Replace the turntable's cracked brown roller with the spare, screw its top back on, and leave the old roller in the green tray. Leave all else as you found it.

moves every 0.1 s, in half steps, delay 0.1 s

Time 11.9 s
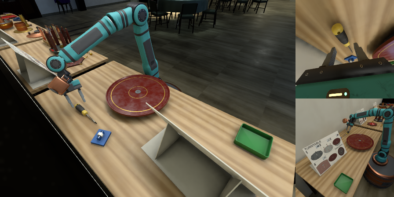C542 R399638392531588464576500565055

R500560500
R500544500
hold
R500510500500502500500
hold
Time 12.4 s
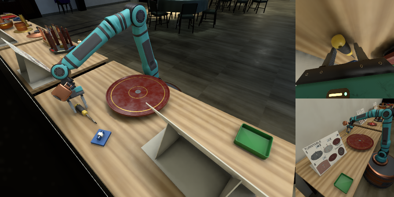C542 R399648391531587461578500563055

R502500502500502500492
hold
R502498502500500500492
hold
R500498502500500500492
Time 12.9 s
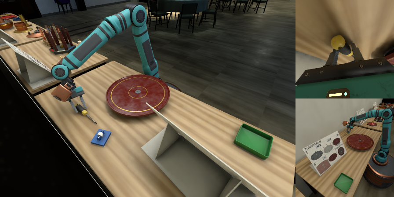C542 R399648391531587461579500562041

hold
R500498502500500500492
hold
hold
hold
R500498500500500500510
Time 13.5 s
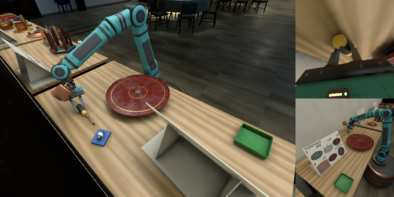C542 R399648391531587461579500562034

hold
hold
R502498502
R502498502498496500500
R502498502498488500500
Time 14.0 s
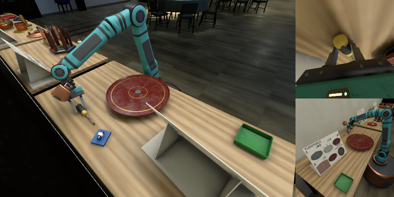C542 R399648391531586461579499562044

R502498502498480500500
R503498504498476498500
R505496503498476498500
hold
R502496502500490498500
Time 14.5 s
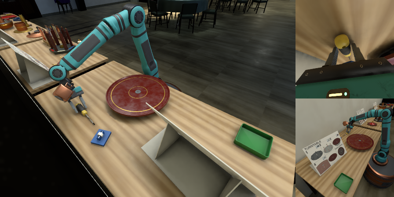C542 R399648392537586464570500571044

hold
R502498502500498500500
R502498502
R502498502500500500492
hold
